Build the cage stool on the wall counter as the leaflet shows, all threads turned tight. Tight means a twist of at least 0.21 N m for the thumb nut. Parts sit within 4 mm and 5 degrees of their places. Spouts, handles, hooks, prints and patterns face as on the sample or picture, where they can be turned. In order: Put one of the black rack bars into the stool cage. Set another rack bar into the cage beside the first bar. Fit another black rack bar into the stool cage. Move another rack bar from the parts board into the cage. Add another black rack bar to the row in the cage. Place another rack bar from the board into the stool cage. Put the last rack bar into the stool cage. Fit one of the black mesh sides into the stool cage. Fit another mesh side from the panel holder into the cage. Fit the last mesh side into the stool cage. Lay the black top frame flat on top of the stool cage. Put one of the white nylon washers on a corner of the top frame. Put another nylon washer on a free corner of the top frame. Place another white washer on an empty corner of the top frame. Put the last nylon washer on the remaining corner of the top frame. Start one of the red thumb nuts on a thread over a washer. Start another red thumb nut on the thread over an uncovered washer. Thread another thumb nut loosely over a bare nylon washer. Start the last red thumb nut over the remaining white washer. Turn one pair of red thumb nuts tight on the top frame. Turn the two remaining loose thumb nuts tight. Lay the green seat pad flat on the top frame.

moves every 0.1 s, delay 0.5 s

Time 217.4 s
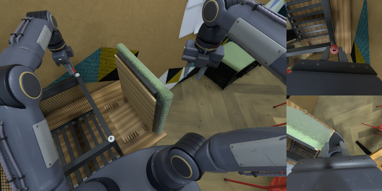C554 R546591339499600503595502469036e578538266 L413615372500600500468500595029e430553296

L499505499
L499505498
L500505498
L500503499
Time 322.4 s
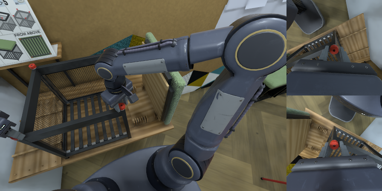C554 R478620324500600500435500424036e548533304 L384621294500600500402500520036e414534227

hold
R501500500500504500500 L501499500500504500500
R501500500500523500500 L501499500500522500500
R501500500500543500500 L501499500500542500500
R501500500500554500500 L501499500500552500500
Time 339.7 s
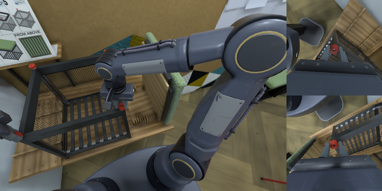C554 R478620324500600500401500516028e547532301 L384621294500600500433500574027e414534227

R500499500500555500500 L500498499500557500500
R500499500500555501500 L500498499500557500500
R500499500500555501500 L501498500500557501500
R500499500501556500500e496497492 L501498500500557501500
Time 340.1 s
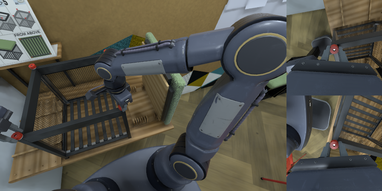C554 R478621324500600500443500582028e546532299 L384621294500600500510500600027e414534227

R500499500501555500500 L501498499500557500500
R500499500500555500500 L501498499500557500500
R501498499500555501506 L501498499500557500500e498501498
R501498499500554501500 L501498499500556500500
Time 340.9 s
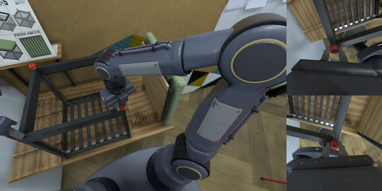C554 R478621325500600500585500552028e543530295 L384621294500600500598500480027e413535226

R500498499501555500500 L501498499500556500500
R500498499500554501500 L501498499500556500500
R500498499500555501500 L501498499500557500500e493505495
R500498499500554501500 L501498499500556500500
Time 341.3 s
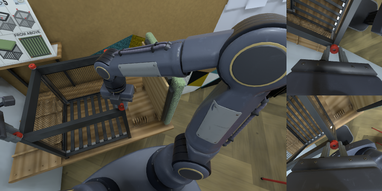C554 R478621324500600500597500475027e542530293 L384621294500600500551500414027e412535226

R500498499501551500500 L501498499500553500500e483511490
R500498500501533500500 L501498499500534500500
hold
R500498500500502501500 L501498499501502500500
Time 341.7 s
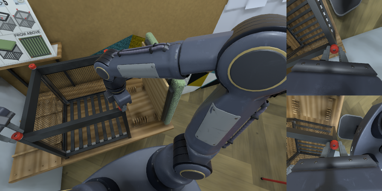C554 R478621324500600500548500412027e541529291 L384621294500600500470500404027e410536225

hold
hold
L501499499500500500500
hold
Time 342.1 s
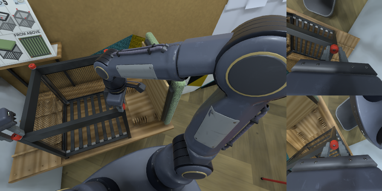C554 R478621324501600500483500401027e540529289 L384621294500600500416500445027e404540221

hold
hold
R500498500501500501510 L501499499500500500510
R500498500501500501508 L501499499500500500508
hold
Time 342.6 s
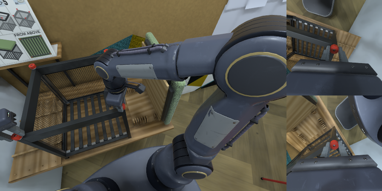C554 R478621324500600500481500402027e539529289 L384621294500600500415500447027e404540221

R500498500500499500500
R501499499500498500500 L501499499500498500500
R501500499500482500500 L501499499500481500500
R502500499500462500500 L501498499500460500500
R502499500500451500500 L501497500500449500500
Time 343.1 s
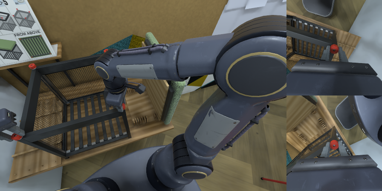C554 R478621324500600500481500402028e540529289 L384621294500600500415500447033e404540221

R502499499500448500500 L502498500500447500500
R501499499500448500500 L502499499500446500500
R501500499500448500500 L501499499500445500500
R501500499500448500500 L501499499500445500500
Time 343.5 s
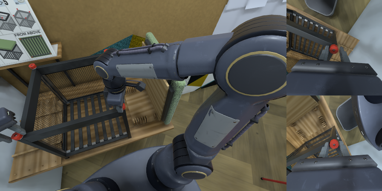C554 R478620325500600500499500400035e540529289 L384621294500600500427500432035e406539222

R501500499500447500500 L501499499500445500500
R501499499500447500500 L501499499500445500500
R501499499500447500500 L501499499500445500500
R501499499500447500500 L501499499500445500500
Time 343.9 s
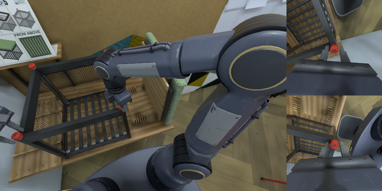C554 R478620325500600500568500427035e541529292 L384620294500600500497500400035e411536225

R501499499500448500500 L501499499500446500500
R501499499500448500500 L501499499500445500500
R501500499500448500500 L501499499500445500500
R502500499500448500500 L501499499500445500500
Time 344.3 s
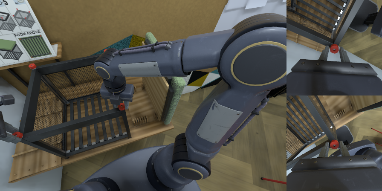C554 R478620324500600500600500496035e543530294 L384620294500600500571500429035e412535226

R502499499500447500500 L501499499500445500500
R501499499500447500500 L502499500500445500500
R500499499500448500500 L501500499500446500500
R501500499500448500500 L501500499500445500500
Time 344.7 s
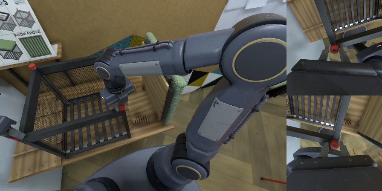C554 R478620324500600500575500567035e544531296 L383620294500600500600500502035e413535226

R501500499500448500500 L501499499500446500500e499501498
R501500499500447500500 L501499499500445500500
R501499500500449500500 L501499499500446500500
R501499500500448500500 L502499500501446500500
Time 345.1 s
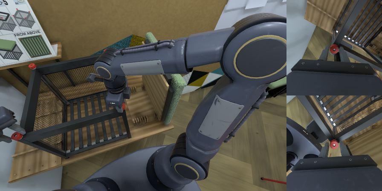C554 R478620324500600500506500600035e545531298 L384620294500600500567500574035e414534227

R502499499500448500500 L501499499501445500500
R502499499500447501500e502500501 L501499499500444500500
R501500499500450501500 L501499499500446500500
R500500499501465500500 L501500499500446500500
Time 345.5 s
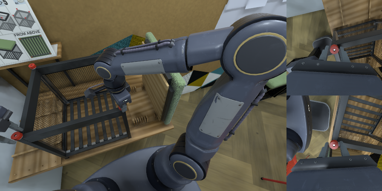C554 R478620324500600500435500576035e546532300 L383620294500600500494500600035e413534227

R501500499501486500500 L501500500500448500500
R501499499500497500500 L501499499500463500500
L501499499500485500500
L501499499
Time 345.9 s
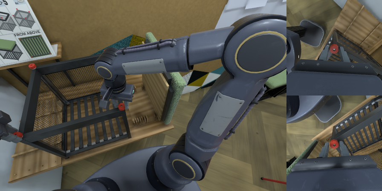C554 R478620325500600500400500509035e547533302 L384620294500600500423500564035e414534227

hold
R501500499500500500479 L501499499500501500479
R501500499500501500500
hold
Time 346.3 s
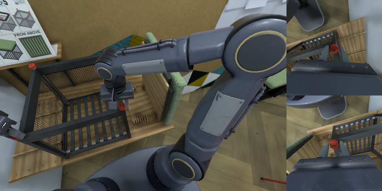C554 R478620324500600500401500487035e547533302 L384620294500600500400500507035e414534227

hold
R501499499500502500500 L501499499500502501500
R501499499500517501500 L501499499500518501500
R501499499500536501500 L501499499500539500500
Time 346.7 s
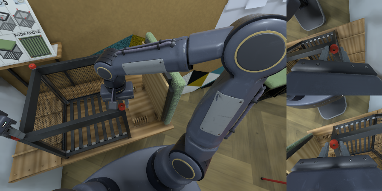C554 R478620324500600500401500487035e547533302 L384620294500600500400500507035e414534227

R501499499500547500500 L501499499500551500500
R501499499500550500500 L501499499500553500500
R500499499500551500500 L501499499500554500500
R500499499500550500500 L501499499500554500500e497501498
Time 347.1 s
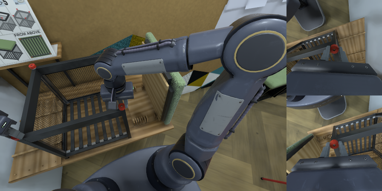C554 R478620324500600500400500491029e547533302 L384620294500600500401500511028e414534227

R500499499500550500500 L501499499500554500500
R500499499500550500500 L501499499500554500500
R500499499500551500500 L501499499500555500500
R500499500500551500500 L501499499500555500500
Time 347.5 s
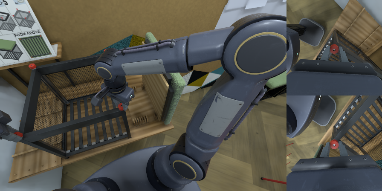C554 R478620324500600500417500556029e546532301 L384620294500600500433500574028e414534227

R500499500500550500500 L501499499500553500500
R500499500501551500500 L501499499500554500500
R500499500501550500500 L501499499500554500500
R500499500501550500500 L501499499500554500500
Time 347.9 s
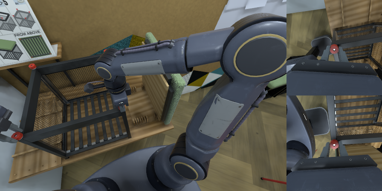C554 R478621324500600500478500597029e545531299 L384621294500600500507500600028e413534227

R500499500501551500500 L501499499500555500500e497502498
R500499500501550500500 L501499499500554500500
R500499500501550500500 L501499499500554500500
R500499500501549500500 L501499499500553500500
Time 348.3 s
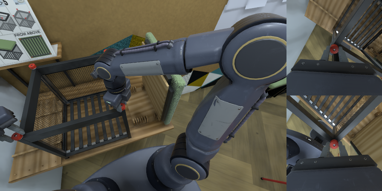C554 R478621324500600500549500587029e544531297 L384621294500600500576500565028e413534227

R501498500501538500500 L501499499500540500500
R501498500501525500500 L501499499500525500500
R501498500500516500500 L501499499500516500500
R501498500500514500500 L501499499500514500500
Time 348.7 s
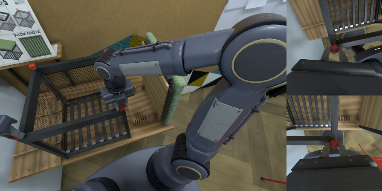C554 R478620324500600500595500530029e544530295 L384621294500600500599500490028e413535226

R501498500501514500500 L500499499500514500500
R501498500501514500500 L500499499500514500500
R501498500500514500500 L500499499500514500500
R501498500500514500500 L500499499500514500500e497501498
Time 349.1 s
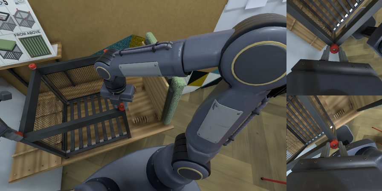C554 R478621324500600500598500481029e543530294 L384621294500600500581500442028e413535226

R501498500500514500500 L500499499500514500500
R501498500501514500500 L501499499500514500500
R501498500501511500500 L501499500500512500500
R501498500500508500500 L501499499500508500500
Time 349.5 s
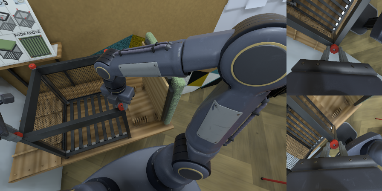C554 R478621324500600500592500461029e543530294 L384621294500600500568500426028e412535226

R501498500500506500500 L501499499500505501500
R501499499500498500500 L501499499500498500500
hold
hold
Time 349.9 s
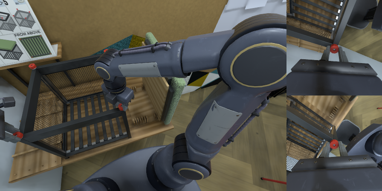C554 R478621324500600500583500444029e542530293 L384621294500600500551500414027e412535226

hold
hold
R501499499500505500500 L501499499500505500500
R501499499500510500500 L501499499500510500500
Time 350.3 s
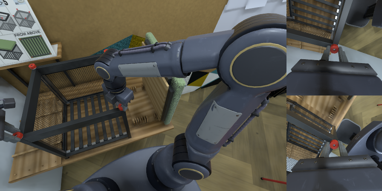C554 R478621324500600500581500442029e542530293 L384621294500600500549500413027e412535226

R501499499500509500500 L501499499500508500500
hold
hold
R501500499500504500500 L501499499500504500500
R501500499500506500500 L501499499500507500500
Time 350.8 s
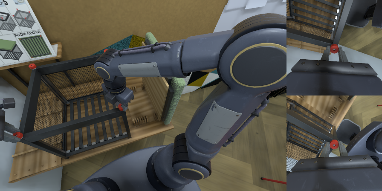C554 R478621324500600500580500440029e542530293 L384621294500600500547500412027e412535226

hold
R501499499501502500500 L501499499500503500500
hold
hold
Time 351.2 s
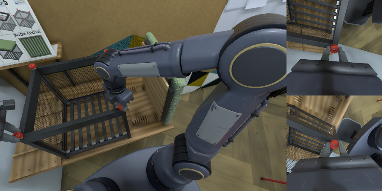C554 R478621324500600500576500434028e542530293 L384621294500600500542500409027e412535226

R501499499500504501500
R501499499500506501500
R501499499500505500500
R501499499500502500500
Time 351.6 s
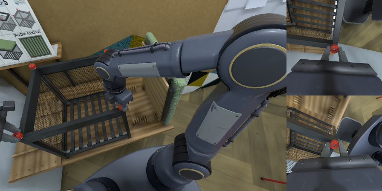C554 R478621324500600500572500431028e542530293 L384621294500600500536500407027e411535226

hold
hold
R501500499500504500500
R501500499500508500500
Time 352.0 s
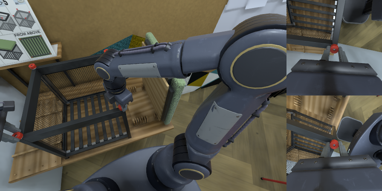C554 R478621324500600500569500427028e542530292 L384621294500600500536500407027e412535225

R501500499500506500500
hold
hold
R501499499500504500500
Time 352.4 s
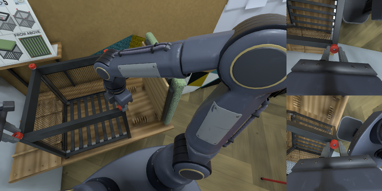C554 R478621324500600500567500426028e542530292 L384621294501600500536500407027e412535225

R501499499500506500500
R502499499500505500500
hold
hold
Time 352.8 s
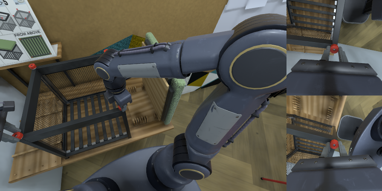C554 R478621324500600500562500422027e542530292 L384621294500600500535500406027e411535226

R502499499500501500539 L501499499500500500540
L501498499500500501540
R502498499 L501498499500500501540
R501497499 L502497499500500500540
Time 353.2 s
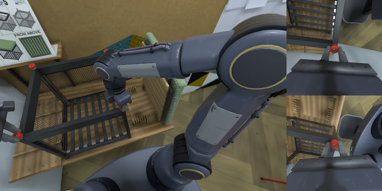C554 R478621324500600500558500419027e542530292 L384621294500600500535500406027e412535225

L501498500500500500540
R501497500 L501497500500500500539
R501490500 L501490499
R502482499 L501481499
R502472498 L502471499
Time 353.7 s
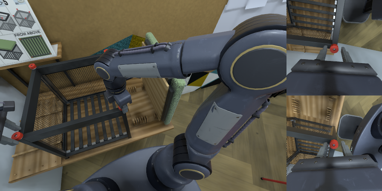C554 R478620324500600500558500418052e542529292 L384620294500600500535500406054e412535226

R501465499 L502464499
R501462500 L501462499
R501464500 L501464499
R501472499 L501472499
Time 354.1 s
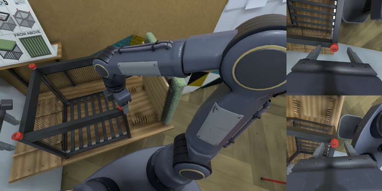C554 R478617324500600500557500418066e543529292 L384617294500600500535500406095e413535226

R500480499 L501480499500496500500
R501489499 L500489499500477500500e505498503
L500497499500460500500e506498504
L501500499500468500500
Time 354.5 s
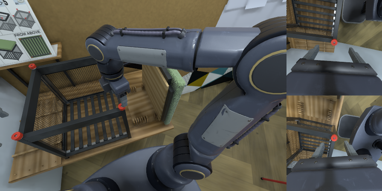C554 R478603324500600500557500418066e547529290 L383603294500600500535500406100e422532227

hold
hold
hold
hold
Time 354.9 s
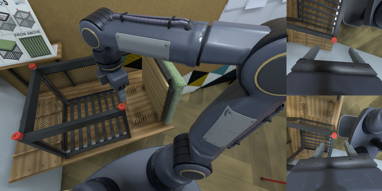C554 R478596324500600500557500418066e548530290 L383596294500600500555500416100e425531227

hold
hold
L500499499
hold
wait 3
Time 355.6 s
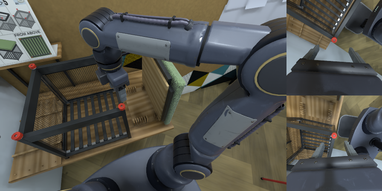C554 R478596324500600500557500418066e548530290 L384596294500600500570500429100e426530228

R502502502503498499500
R504505508507494497500
R507507515512489495500
R508508520516484493500e502501502
R507506524520479492500e503501504
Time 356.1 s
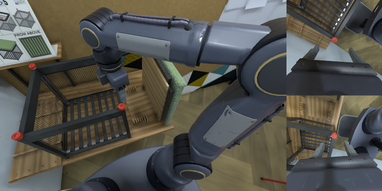C554 R478596324500600500557500418066e548530290 L383596294500600500570500429100e426530228

R504503528523475490500e502501503
R499499528524473489500e501500502
R494495526524472488500e501501503
R490491522523472488500e502501503
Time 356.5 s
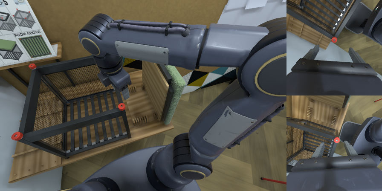C554 R480598329505599513567507426066e548529289 L383596294500600500570500429100e426530228

R487489517522472489500e502501502
R486488511519476490500e502500501
R488490506514482492500e501500501
R491492503510487495500e501500501
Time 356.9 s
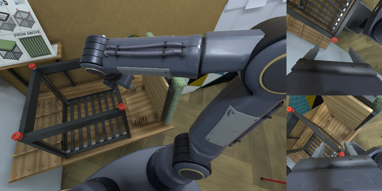C554 R480599341508588547590513460066e548530291 L383596294500600500570500429100e426530228

R495495501505493498500
hold
hold
R501500499500500500500
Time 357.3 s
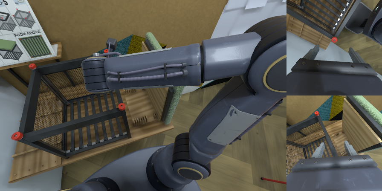C554 R474595348498569572600504499066e549530292 L383596294500600500570500429100e426530228

L501499500
L501498501501499500500
L500496503502498500500
L499494506503498500500
L498492509504497500500e487504495
